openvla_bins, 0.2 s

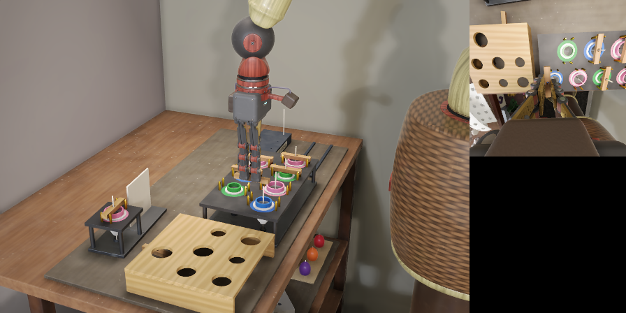R 37 28 1181, 1 91 41, 39 -38 84, 13. Base. Camera 687, 0 -91 -41

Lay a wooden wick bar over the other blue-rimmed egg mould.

135 130 133 128 128 128 14 128 128 128
